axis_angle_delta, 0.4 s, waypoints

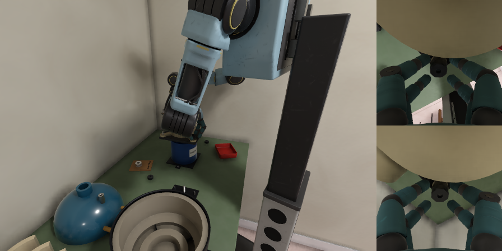R 507 -120 197, 1 0 -100, 36 93 0, 28, tips 19 -21 131, 19 23 131, -19 21 131, -19 -22 131. L 310 -17 197, 0 0 -100, -36 -93 0, 27, tips 18 23 131, 19 -21 131, -19 -21 131, -19 21 131. Base. Camera -153 628 594, 55 -73 -40, -80 -60 -1

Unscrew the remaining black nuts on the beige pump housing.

right position: 3.0 -0.9 0.0; rotation: -0.20 0.97 0.10 0.2; gripper: 2.6; thumb: 0.0 0.0 0.0; index: 0.0 -0.2 -0.1; middle: 0.0 0.0 0.0; ring: 0.0 0.0 0.0
left position: -2.9 1.1 0.0; rotation: -0.59 -0.71 0.39 0.2; gripper: 2.6; thumb: 0.0 -0.1 0.0; index: 0.0 0.0 0.0; middle: 0.0 0.0 0.0; ring: 0.0 0.1 0.0
base: 0.0 0.0 0.0
